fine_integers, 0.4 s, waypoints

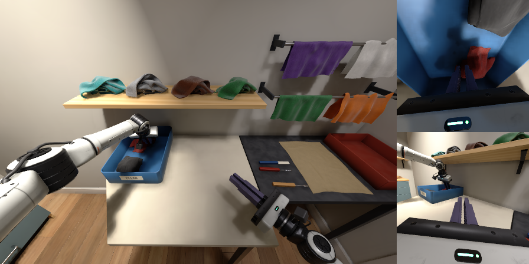R 443 -137 132, 78 63 0, 63 -78 -7, 7. L 745 294 51, 50 19 -84, -22 97 9, 14. Base. Head 0 38. Camera 157 0 576, 79 0 -61, 0 -100 0
44329,-13664,13222,-18288,-5712,-17809,740,74473,29386,5128,-2512,25773,1986,1368,0,0,0,-20,6591

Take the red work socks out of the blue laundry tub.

44328,-13642,13222,-18293,-5711,-17810,870,73937,29547,6140,-2498,25805,1966,1368,-2,-3,-1,-25,6590
